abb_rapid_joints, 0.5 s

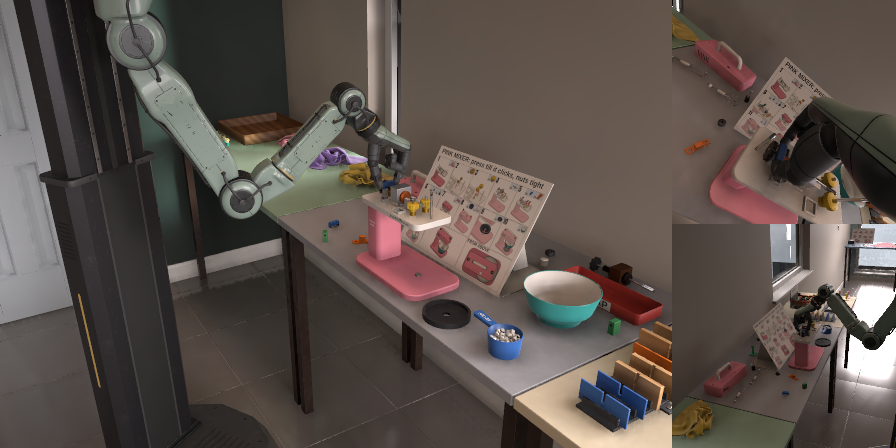R joints -46 20 113 7 -97 -11, 444 438 1035, 1 -1 -100, 51 86 0, 15, tips 19 33 148, 20 80 150, 8 54 76, -14 52 67. Torso joints 715. Base. Camera 1115 -917 1549, -48 79 -39, 86 51 -3
MoveAbsJ [-45.9,20.4,112.6,7.2,-96.8,-10.6], vmax, fine, tool0;
g_MoveTo 15.0;
Set_thumb [19.5,32.8,148.3];
Set_index [20.2,79.9,149.6];
Set_middle [8.4,54.1,75.5];
Set_ring [-14.2,52.0,67.1];
Set_torso [714.5];
Set_base [0.0,0.0,0.0];

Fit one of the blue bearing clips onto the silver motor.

MoveAbsJ [-45.9,20.1,112.5,7.2,-96.4,-10.7], vmax, fine, tool0;
g_MoveTo 0.0;
Set_thumb [22.5,51.8,143.3];
Set_index [23.2,61.9,144.6];
Set_ring [-13.8,51.3,67.3];
